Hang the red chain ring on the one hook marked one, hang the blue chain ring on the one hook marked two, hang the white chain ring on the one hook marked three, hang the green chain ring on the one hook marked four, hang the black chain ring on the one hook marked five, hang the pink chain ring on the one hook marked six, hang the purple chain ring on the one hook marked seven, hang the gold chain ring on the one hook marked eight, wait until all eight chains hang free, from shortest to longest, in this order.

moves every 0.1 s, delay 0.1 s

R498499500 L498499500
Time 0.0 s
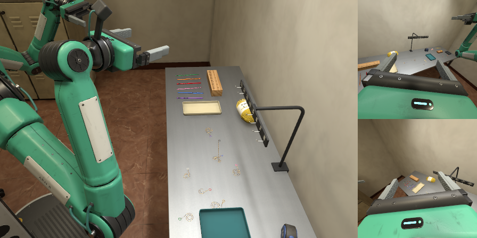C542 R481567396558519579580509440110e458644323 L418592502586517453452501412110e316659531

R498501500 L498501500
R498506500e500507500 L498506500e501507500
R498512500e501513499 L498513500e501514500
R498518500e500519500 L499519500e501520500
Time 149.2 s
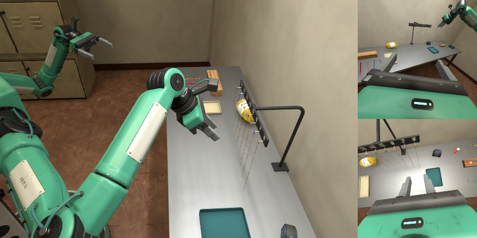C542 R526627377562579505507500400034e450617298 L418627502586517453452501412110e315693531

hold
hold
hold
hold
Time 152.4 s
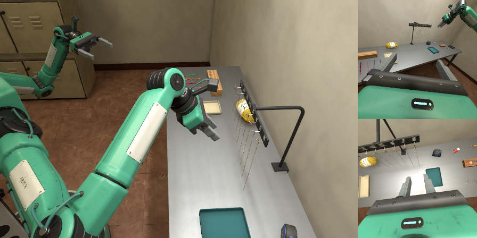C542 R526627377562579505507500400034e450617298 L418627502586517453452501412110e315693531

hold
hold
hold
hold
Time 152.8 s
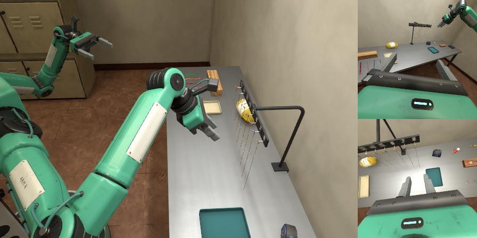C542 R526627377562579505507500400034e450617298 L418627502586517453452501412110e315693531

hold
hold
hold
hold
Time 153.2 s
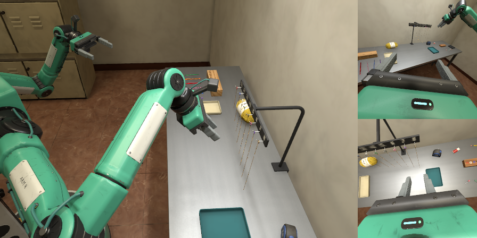C542 R526627377562579505507500400034e450617298 L418627502586517453452501412110e315693531

hold
hold
hold
hold
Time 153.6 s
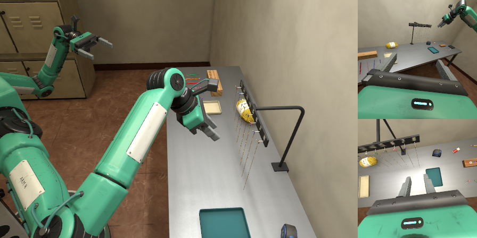C542 R526627377562579505507500400034e450617298 L418627502586517453452501412110e315693531

hold
hold
hold
hold
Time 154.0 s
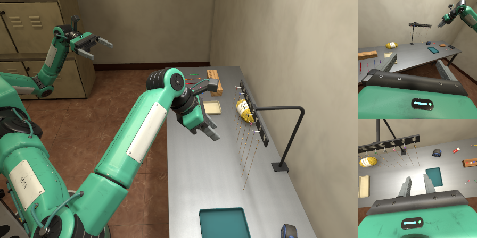C542 R526627377562579505507500400034e450617298 L418627502586517453452501412110e315693531

hold
hold
hold
hold
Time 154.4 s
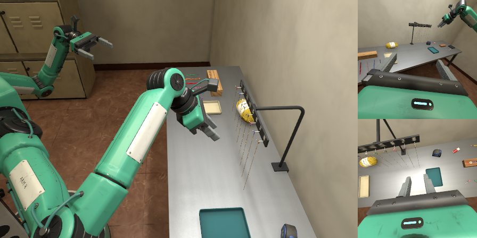C542 R526627377562579505507500400034e450617298 L418627502586517453452501412110e315693531

hold
hold
hold
hold
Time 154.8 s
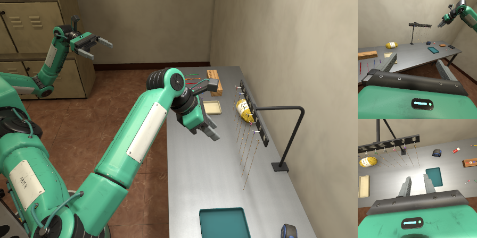C542 R526627377562579505507500400034e450617298 L418627502586517453452501412110e315693531

hold
hold
hold
hold
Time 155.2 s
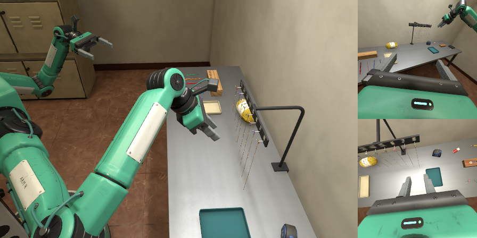C542 R526627377562579505507500400034e450617298 L418627502586517453452501412110e315693531

hold
hold
hold
hold
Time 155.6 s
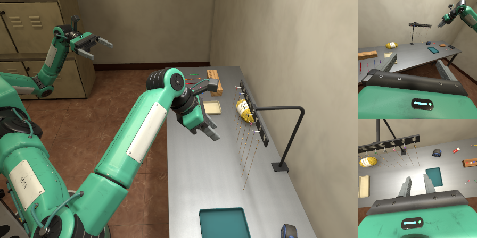C542 R526627377562579505507500400034e450617298 L418627502586517453452501412110e315693531

hold
hold
hold
hold
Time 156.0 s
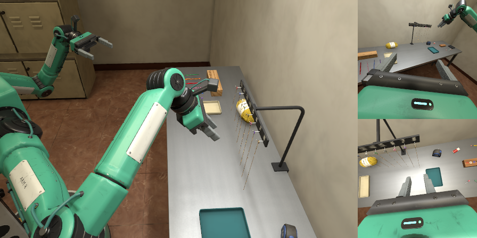C542 R526627377562579505507500400034e450617298 L418627502586517453452501412110e315693531

done
